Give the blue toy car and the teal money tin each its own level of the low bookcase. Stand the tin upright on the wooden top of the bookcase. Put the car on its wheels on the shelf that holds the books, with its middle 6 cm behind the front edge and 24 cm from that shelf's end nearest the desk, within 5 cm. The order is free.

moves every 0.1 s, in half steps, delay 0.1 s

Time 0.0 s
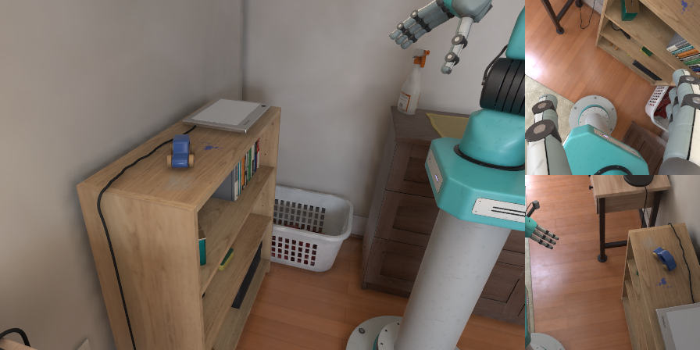C528 R570518404449586504468477592106t500436622i519562623m500562623r481562623

hold
R487508504501506503500t500503500i500496500m500496500r500496500
R466522509502514505500t500505500i500495500m500495500r500495500
R442538515503522508500
R424548521502530513500t500504501i500499500m500499500r500499500
R412554526502532514500t500515503i500493502m500493502r500493502
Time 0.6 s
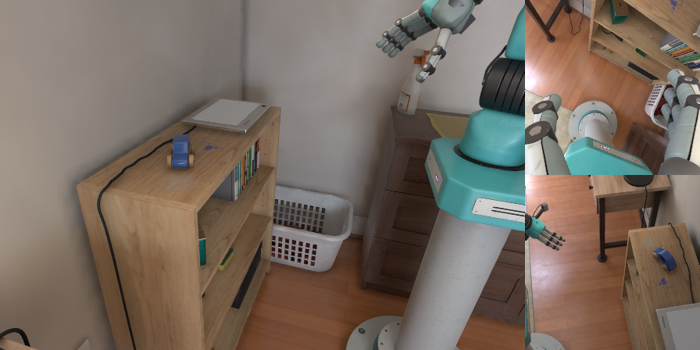C528 R561523407446583511480475595101t500441622i519557623m500557623r481557623

R407552526501532516500t500501500i500499500m500499500r500499500
R406550525501530516500t500508502i500495501m500495501r500495501
R405548523501528516500t500494498i500503499m500503499r500503499
R405546523501526516500
R405544523501524516500
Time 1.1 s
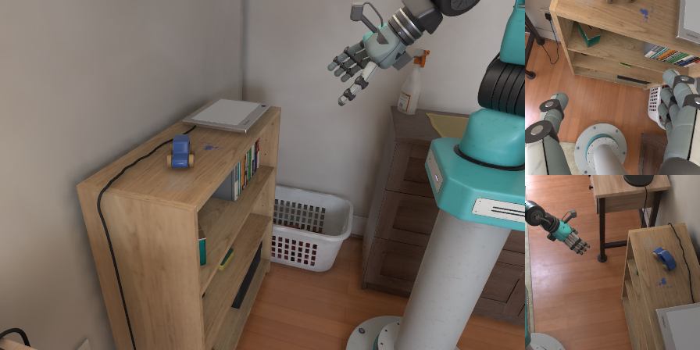C528 R536537414441576528511473596094t500446624i519555624m500555624r481555624

R405544523501524516500
R403546522499522515500
R403546522499522515500
R403544522499522515500
R403544522499520515500
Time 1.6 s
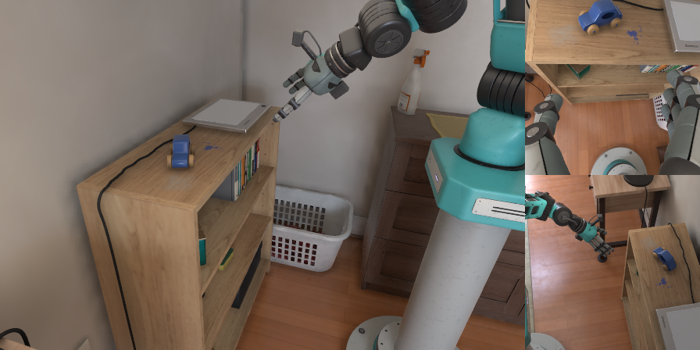C528 R511549421438567540534477591100t500442622i519557624m500557624r481557624

R405546523497520514500
R404548524496520516500
R404546524496522516500
R406546525496522516500
R406548528495522518500
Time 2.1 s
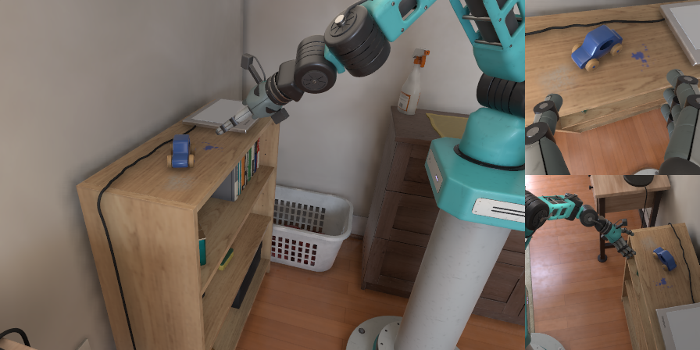C528 R483563429439560552556486582100t500442622i519557624m500557624r481557624

R411548528495522518500
R418544527493522517500
R434534522493518514500
R455524517494512511500
R475512509496506507500
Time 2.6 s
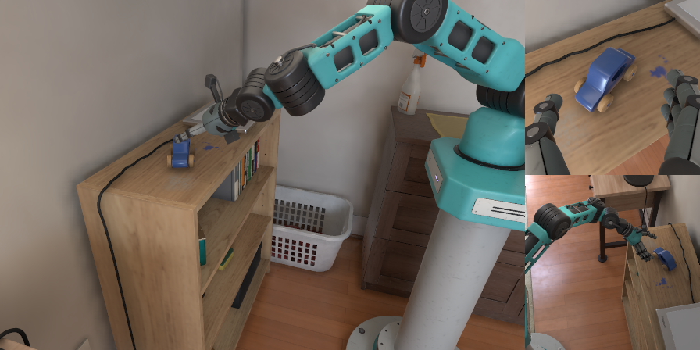C528 R465573436441555559570498572100t500442622i519557624m500557624r481557624

R491506504
hold
hold
R497502501
R486512510500504500500t500503500i500497500m500497500r500497500
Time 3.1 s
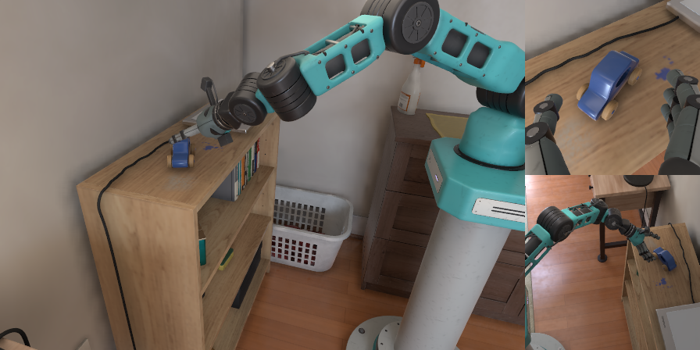C528 R463574437441555559571500570100t500442622i519557624m500557624r481557624

R473524522500506500500t500505501i500498500m500498500r500498500
R466532527t500501500i500500499m500500499r500500499
R466534527500504500500t500501500i500501500m500501500r500501500
R473534522t500509502i500495501m500495501r500495501
R483530516t500499499i500499500m500499500r500499500
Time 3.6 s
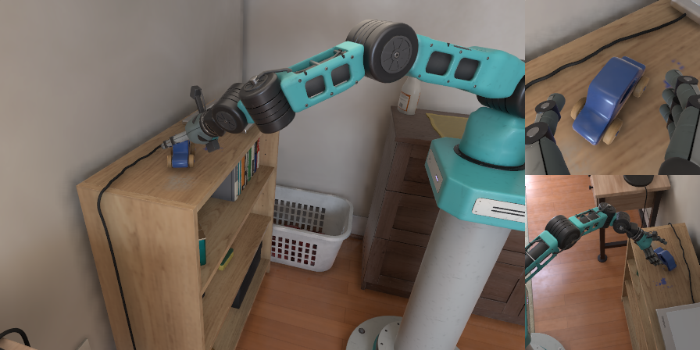C528 R456581443444555562574500567096t500444622i519556623m500556623r481556623

R487524511t500503500i500498500m500498500r500498500
R490522511t500509501i500495501m500495501r500495501
R495516506t500498499i500501499m500501499r500501499
Rt500496499
Ri500503499m500503499r500503499
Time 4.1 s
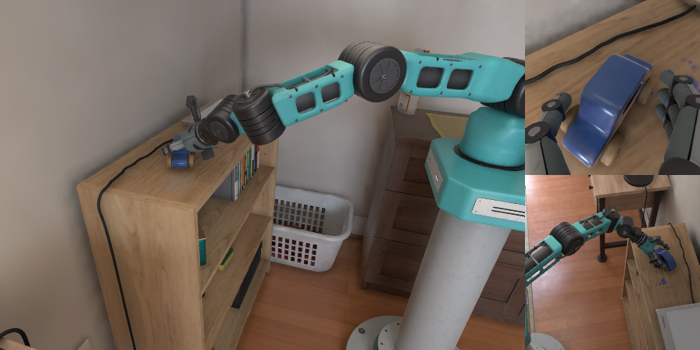C528 R454586445444555562574500567087t500450623i519552624m500552624r481552624

Rt500499499i500499500m500499500r500499500
Rt500505499i500495500m500495500r500495500
Rt500509500i500491500m500491500r500491500
Rt500510500i500489500m500489500r500489500
Rt500509500i500489500m500489500r500489500
Ri500488500m500488500r500488500
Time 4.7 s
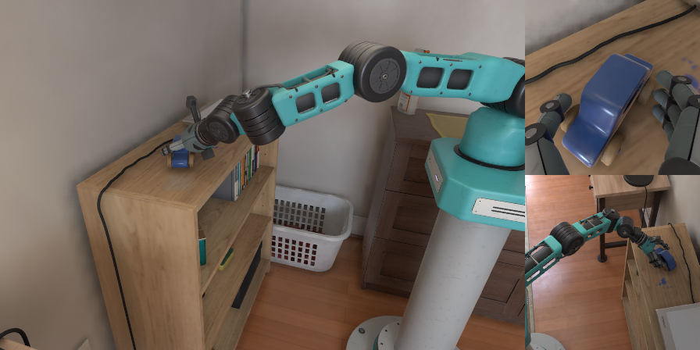C528 R453586445444555562574500567078t500453622i519546623m500546623r481546623

Rt500505500i500489500m500489500r500489500
Rt500506500i500495500m500495500r500495500
Rt500507500i500499500m500496500r500496500
Rt500502500i500499500m500499500r500499500
Rt500503500i500495500m500495500r500495500
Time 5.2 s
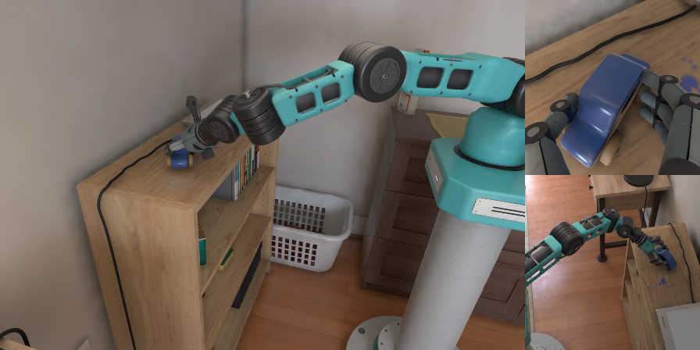C528 R454586445444555562574500567057t500461622i519535623m500533623r481533623

Rt500512499i500490499m500491499r500491499
Rt500520497i500486498m500486498r500486498
Rm500489498r500489498
Rt500516496i500487498m500489498r500489498
Ri500488498m500490498
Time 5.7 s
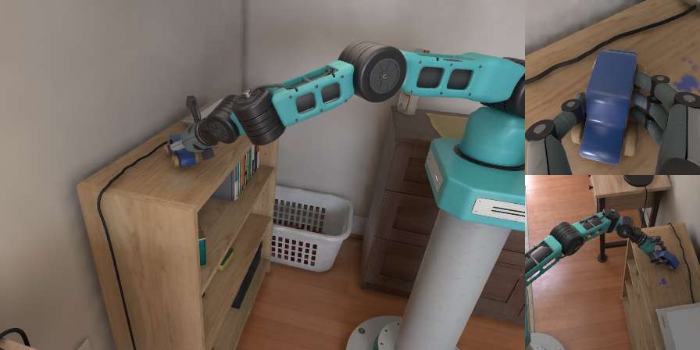C528 R454586445444555562574500567035t500473621i519526622m500523622r481522622

R500496500t500516495i500484497m500486497r500489498
R500482500t500517495
R500466500t500518495m500488498
R500462500r500492499
R500470500
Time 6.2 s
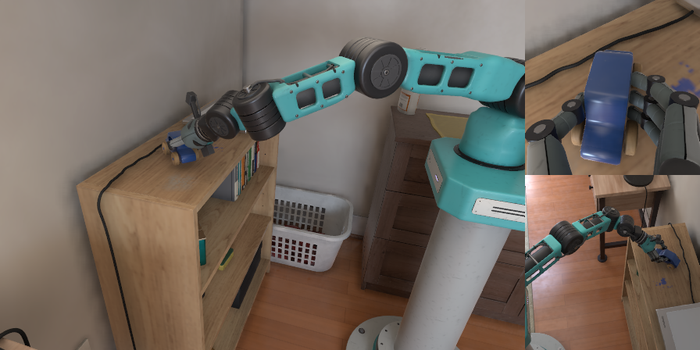C528 R453583445444555562574500567033t500472621i519523623m500521622r481519622

R500484500
R500492500
hold
hold
R516500490502492501500
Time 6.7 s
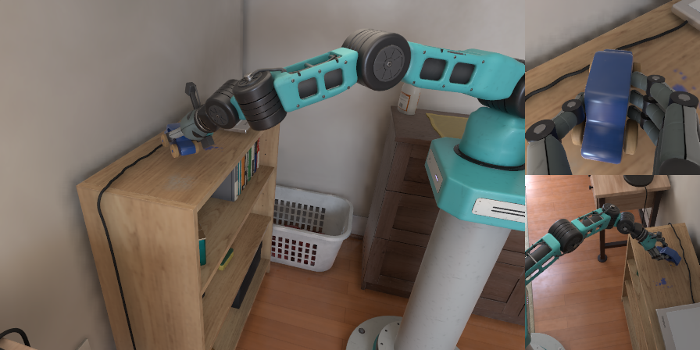C528 R453579445444555562574500567033t500472621i519523623m500521623r481519623

R535500480502482501500
R555498468500472500500
R566502464500466500500
R572502461500462500500i500487497r500491497
R572504461499462497500
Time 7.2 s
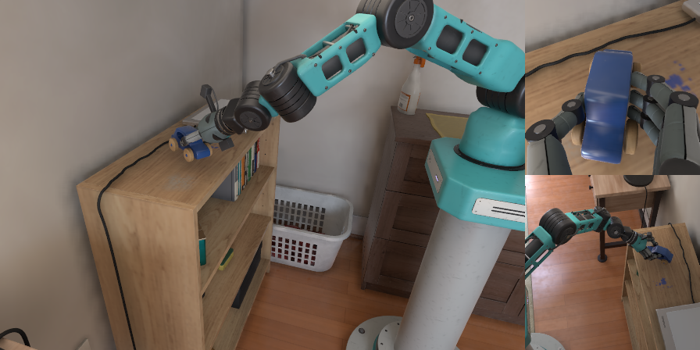C528 R463578439433554551560500580033t500472621i519523623m500521623r481519623

R570502460499462497500
R570502462500462500500
R570502462500462500500
R570504462501462498500
R567504463501462498500
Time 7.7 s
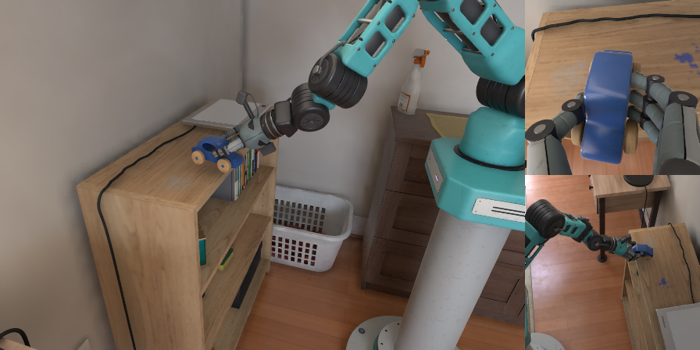C528 R481579427419554525529500596033t500472621i519523623m500520623r481519623

R566508464500464500500
R568524470500464500500
R565546480500464500500
R549572501498474499500
R530592520498486499500
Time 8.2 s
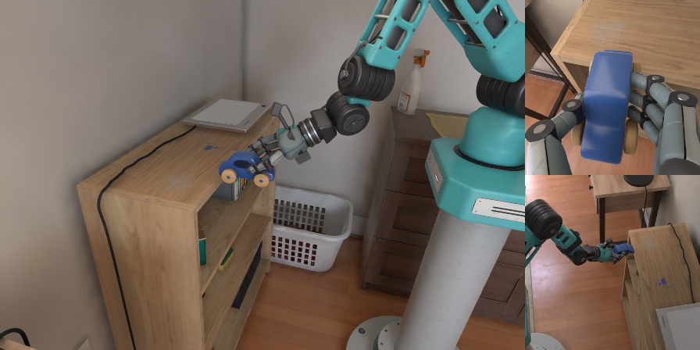C528 R499584418416554497497500600033t500472621i519523623m500520623r481519623

R513602532
R503602538500500500500m500488496
R497602541
R493600544500502500500
R484596548
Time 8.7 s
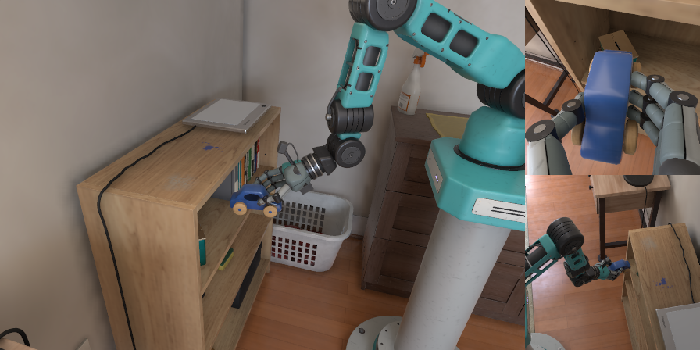C528 R503609426416554493491500600033t500472621i519522623m500520623r481519622

R473588551500498500500
R461576557500496500500
R453564556500494500500
R443552558500492500500
R435542559500492500500
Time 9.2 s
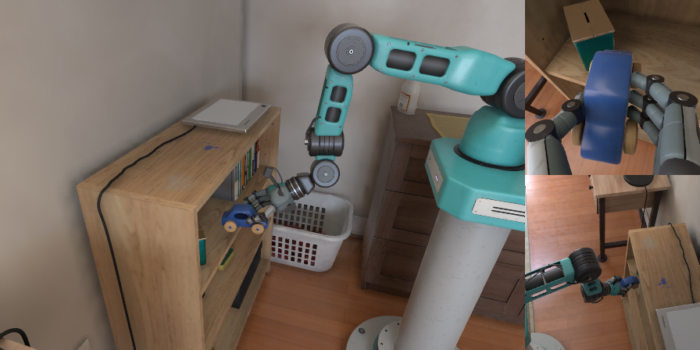C528 R494633442416554491490500599033t500472621i519522623m500520623r481519622

R433536560500492500500
R434534558500492500500
R442532551500492500500
R455532539500494500500
R472530524500496500500
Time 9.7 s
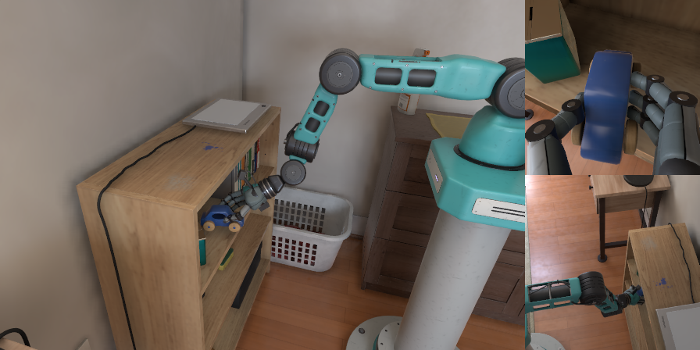C528 R478643456417554485482500598033t500472621i519522623m500520623r481519622

R486528513
R493526505
R496526503
R500516500
hold
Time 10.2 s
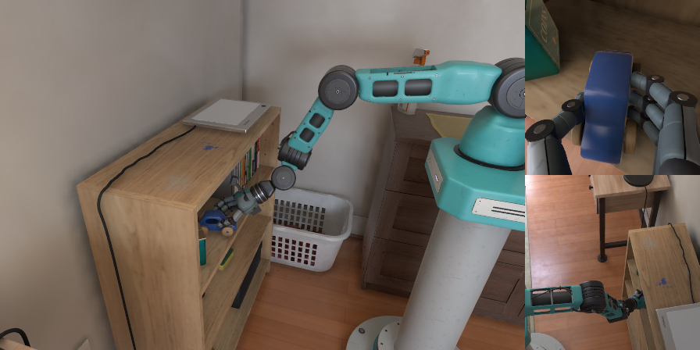C528 R475649459417554484481500598033t500472621i519522623m500520623r481519622

hold
R500500500500500500500
hold
hold
hold
R500500500
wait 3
Rt500517496i500488497r500491497
Rt500508499i500494499m500494499r500496499
Rt500500499i500500501m500500501r500500501
Rt500499500i500501500m500501500r500501500
Rr500501500
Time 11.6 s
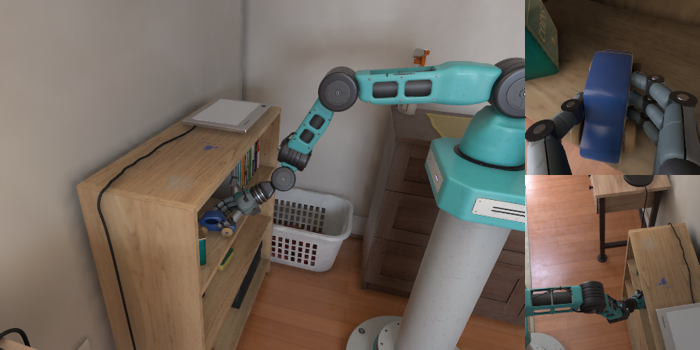C528 R474649459417554484481500598036t500470621i519523624m500521623r481519623

Ri500501499m500501499r500501499
Rt500499500i500502500m500502500r500502500
Rt500495500i500507500m500507500r500507500
Rt500490500i500511500m500512500r500516500
Rt500488500i500512500m500514500r500517500
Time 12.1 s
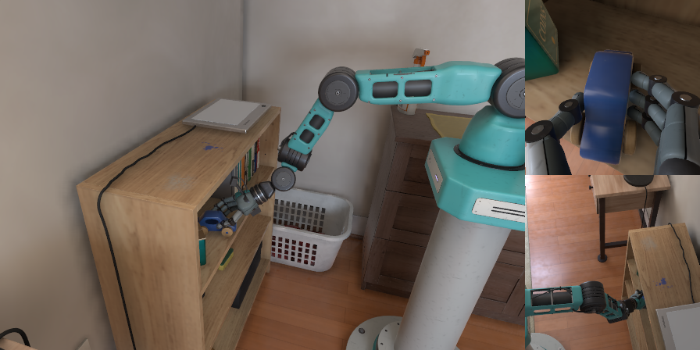C528 R474649459417554484481500598040t500468621i519526623m500523623r481522623

Rt500489500i500511500m500513500r500515500
Rt500494500m500509500
Rt500498500r500504500
Rt500501500
Rt500502500
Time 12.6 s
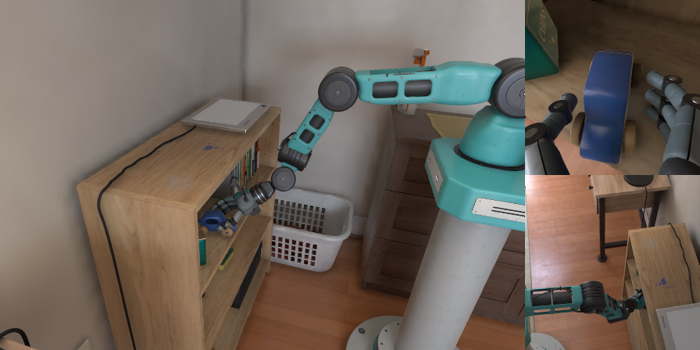C528 R474649459417554484481500598068t500457622i519539623m500540623r481540623

R512492499t500498500i500504500m500503500r500503500
R530480500499500497500t500494500i500507500m500507500r500507500
R542468497t500491500i500510500m500510500r500510500
R549456492i500505500m500505500r500505500
R544456471t500499500i500500499m500499500r500500501
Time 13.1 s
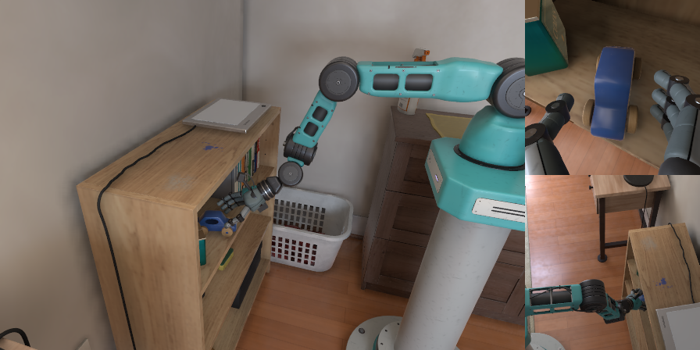C528 R482643458418555484481500598082t500451622i519548624m500548623r481548623

R531460441t500499500i500501499m500501500r500501500
R514470417499498502500t500499500
R502478406i500502500
R489498418502496501500
R473522439502492501500
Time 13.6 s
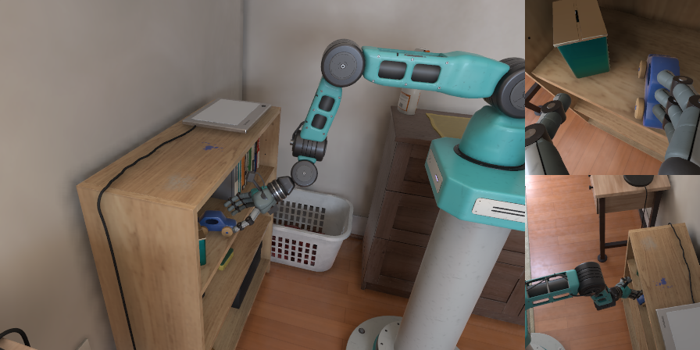C528 R486636440417554483480500598083t500450622i519548623m500548623r481548623

R470536466499492502500
R475534487499492502500
R485522499
hold
hold
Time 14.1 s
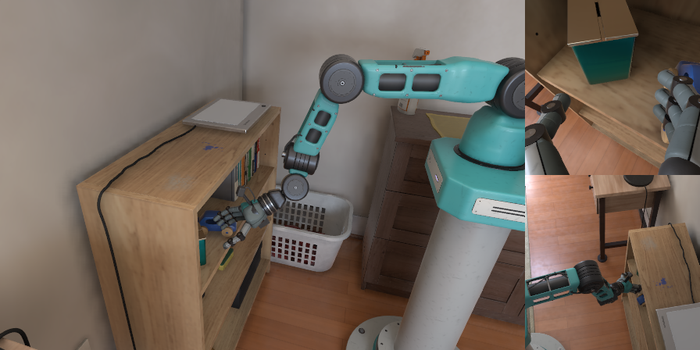C528 R480643434418553479475500597083t500450622i519549623m500549623r481548623

hold
R484504496
R467508490500502500500
R460510486
R462508487
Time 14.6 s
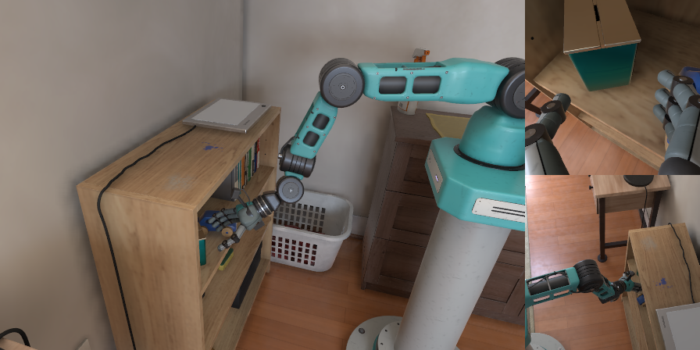C528 R476644433418553479475500597083t500450622i519549623m500549623r481548623

R465506489
R468504488
R471502487
R472500488
R471500487
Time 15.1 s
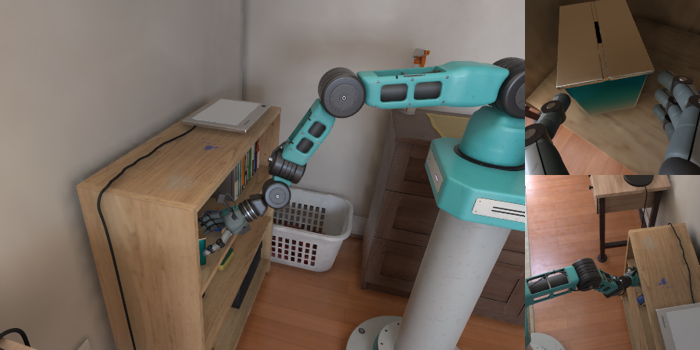C528 R467645430418553479475500597083t500450622i519549623m500549623r481548623

R471500487
R474500489
R478500491
R487502495
R494500499500502500500
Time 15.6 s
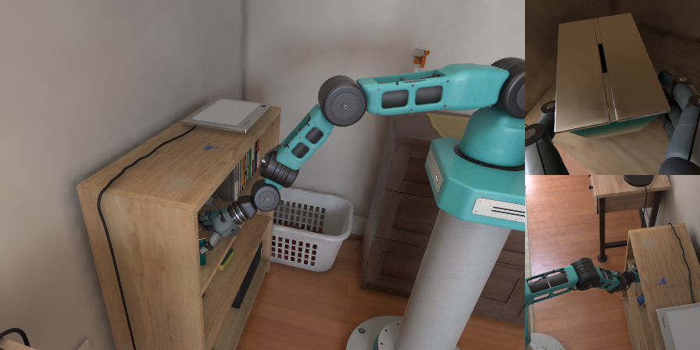C528 R460646427418553479475500597083t500450622i519549623m500549623r481548623

R500500500
Rt500503500i500498500m500499500r500498500
Rt500506500i500494500m500495500r500495500
Rt500510500i500491500m500492500r500491500
Rt500511500i500489500m500489500r500489500
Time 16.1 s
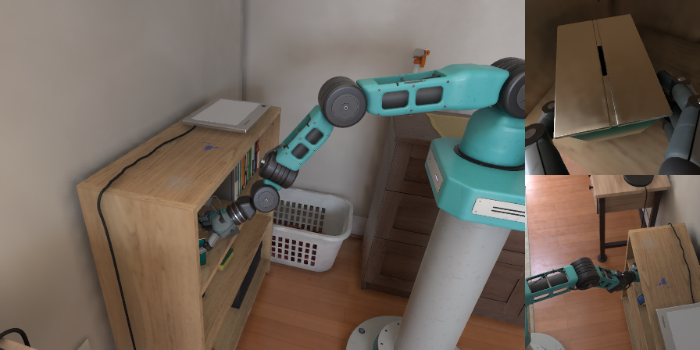C528 R460646427418553480476500597075t500454622i519544623m500545623r481544623

Rt500502500i500488500m500488500r500488500
Rt500495500i500488500m500488500r500499500
Rt500497500i500500501m500501500
Rt500512500i500499500m500499500r500497500
Rt500526498i500495499m500495499r500489499
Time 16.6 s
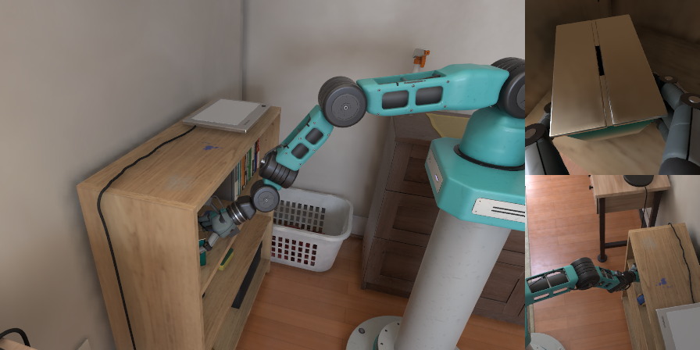C528 R460646427418553480476500597069t500453622i519536624m500537623r481539623

Rt500531497i500486498m500486499r500485499
R501498503t500527497i500484498m500484499r500485499
R506490505t500530495i500480497m500480497r500480498
R514482507
R514478507r500481498
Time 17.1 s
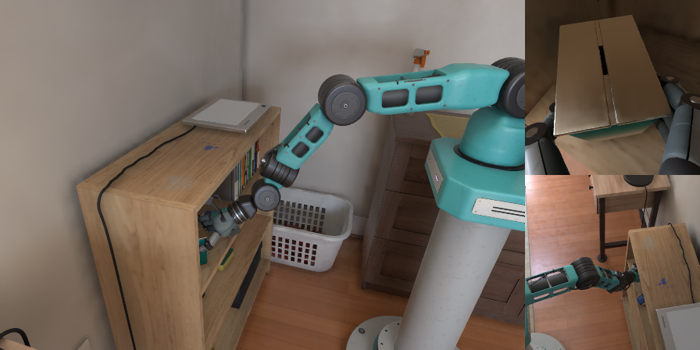C528 R461645427418553480476500597064t500457622i519535623m500537623r481538623

R512482506
R507486504
R504494502
hold
hold
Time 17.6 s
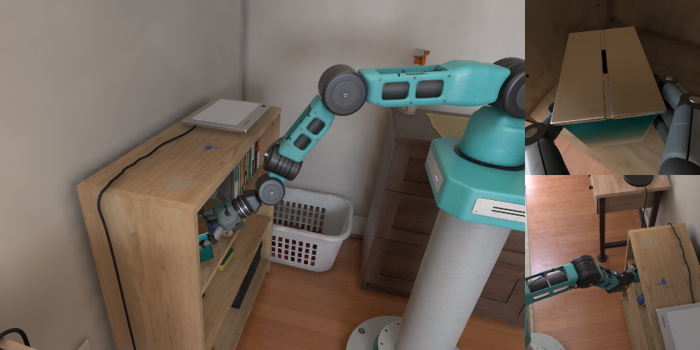C528 R463642428418553480476500597064t500457622i519535623m500536623r481536623

hold
hold
R526496489499500502500
R556492479498500504500
R584488469497502505500
R599484466499504506500
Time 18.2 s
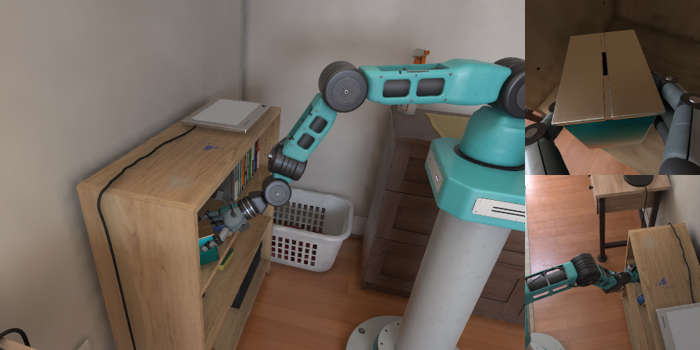C528 R469641426417552480476500597064t500457622i519535623m500536623r481536623

R605476462499504506500
R600464464499502506500
R589444468498502504500
R576424474498502504500
R557406482
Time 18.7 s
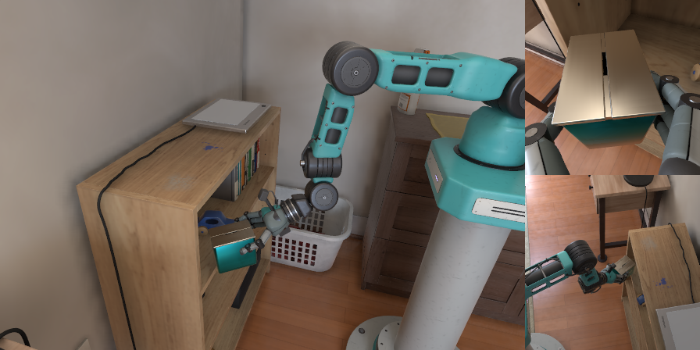C528 R494633417414548482479500598064t500457622i519535623m500536623r481536623

R540394489
R527388492
R521386495
R518386496
R518384496500498500500
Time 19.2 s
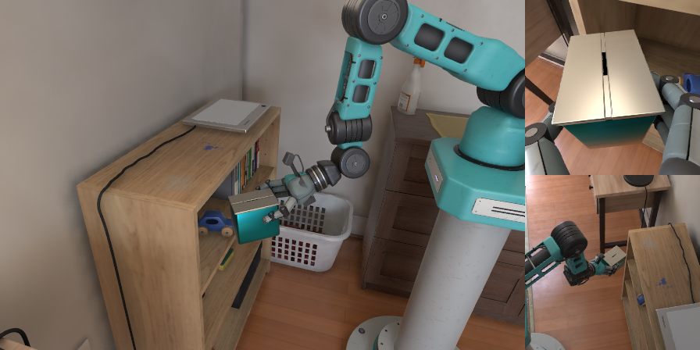C528 R505605414414547482480500598064t500457622i519535623m500536623r481536623

R511384501
R497390505501500503500
R468408510500502504500
R437428517498504504500
R415458525498506504500m500483498r500484498
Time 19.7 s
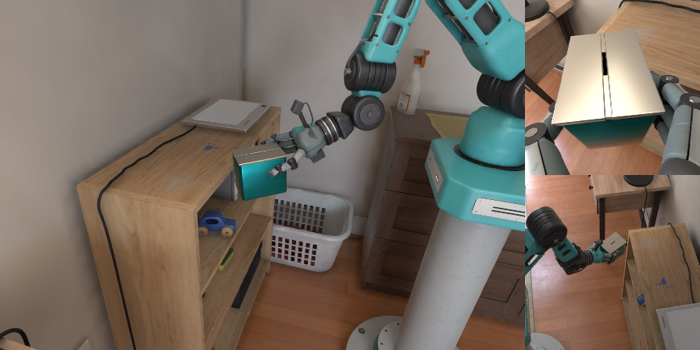C528 R502575415413546482479500598064t500457622i519535623m500536623r481536623

R406484525499506506500
R401500525499508506500
R400504527497508505500
R401504525497506505500
R406506525499506506500
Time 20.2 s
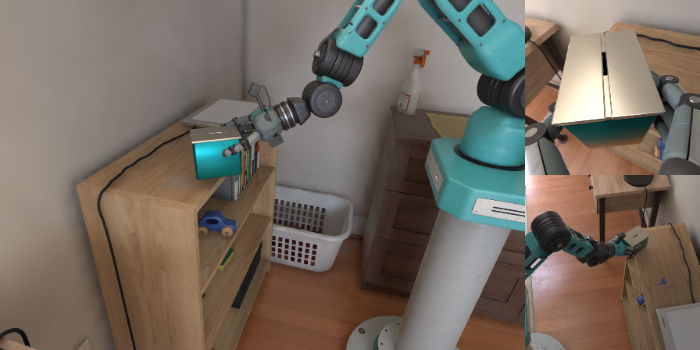C528 R480572421411543486485501599064t500457622i519535623m500536623r481536623

R422510520
R442518515498504504500
R465524511
R482528504
R494528503
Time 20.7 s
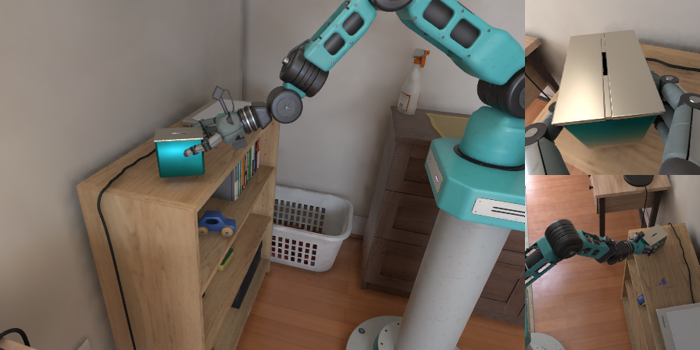C528 R462576427409540489488501599064t500457622i519535623m500536623r481536623

R498526499
R500514500
hold
R502506501
hold
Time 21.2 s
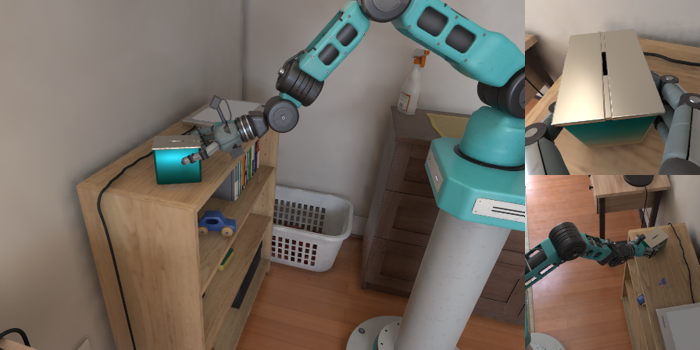C528 R460581427409539489488501599064t500457622i519535623m500536623r481536623

R500498500500500500500
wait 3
R500500500t500527497i500484498m500485499r500486499
Rt500511500i500493500m500494500r500494500
Rt500499500i500501500m500501500r500501500
hold
Ri500501500m500501500r500501500
Rt500500501i500501500m500501500r500501500
Rt500499500i500502500m500502500r500502500
Rt500495500i500507500m500507500r500507500
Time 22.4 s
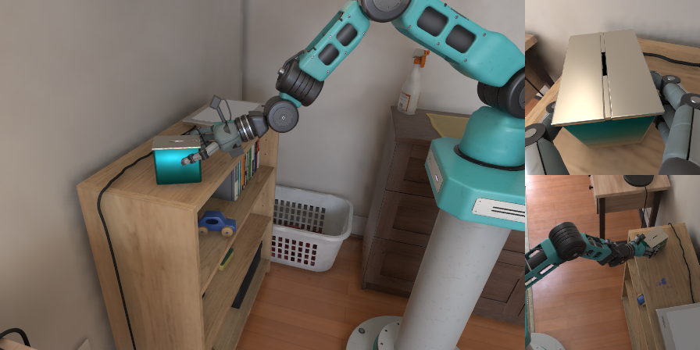C528 R460581427409539489488501599069t500454622i519537623m500538623r481538623

Rt500494500i500509500m500509500r500508500
Rt500496500m500507500
Rt500499500
Rt500502500
R502500501t500503500
R517500502501500498500t500499500i500504500m500503500r500503500
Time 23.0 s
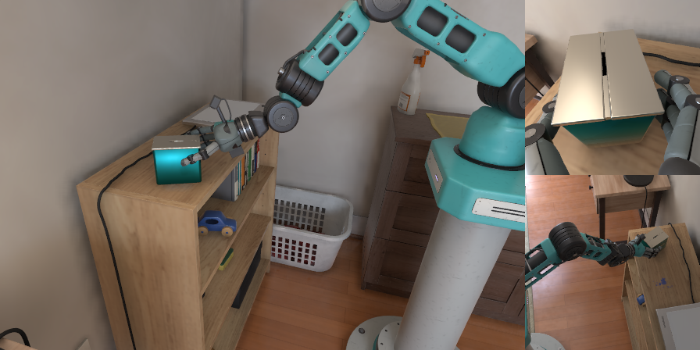C528 R460581427409539489488501599080t500450622i519546624m500546623r481546623

R536498505t500494500i500507500m500507500r500507500
R549490505t500491500i500510500m500510500r500510500
R554482505499500497500t500495500i500500499m500501500r500501500
R554466505502500492500t500499500i500501500m500501500r500501500
R551452506502500488500t500498500i500503500m500503500r500502500
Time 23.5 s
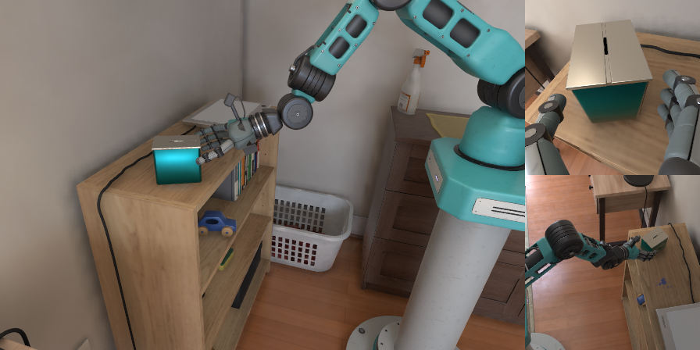C528 R470579428409540489488501599094t500445622i519553624m500554624r481554624

R544442507504500484500t500494500i500508500m500508500r500508500
R537442508503500481500t500492500i500510499m500508500r500510499
R529450506503500486500t500493500i500507500m500506500
R520464506501500489500t500495500r500503500
R510482503501500494500
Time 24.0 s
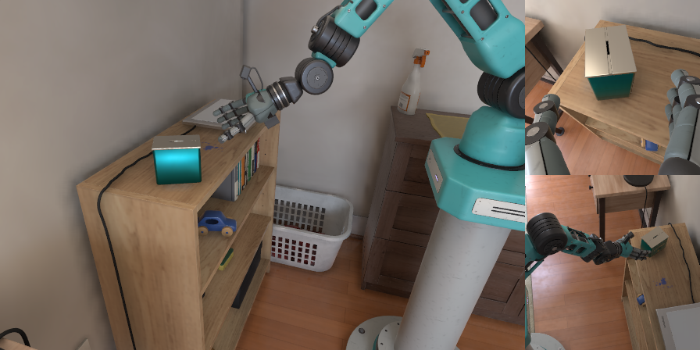C528 R481565429415552490488500599106t500438622i519562623m500561623r481562623

Rt500499500i500499500
hold
hold
hold
hold
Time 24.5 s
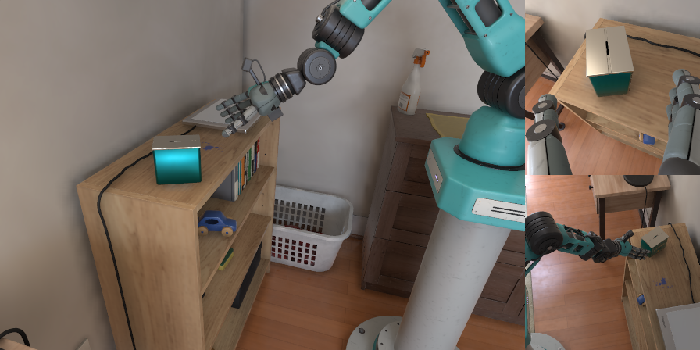C528 R482563430416554490488500599106t500436622i519562623m500562623r481563623

hold
hold
hold
hold
hold
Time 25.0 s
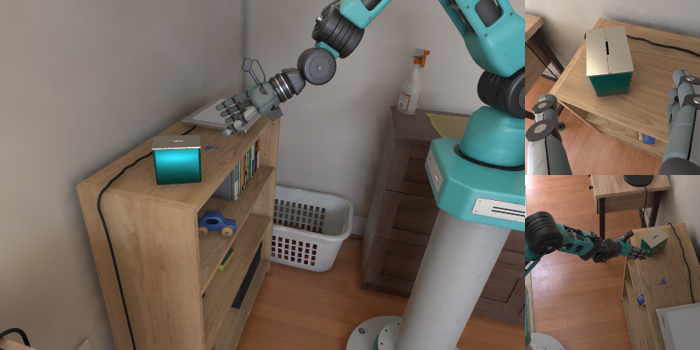C528 R482563430416554490488500599106t500436622i519562623m500562623r481563623

done
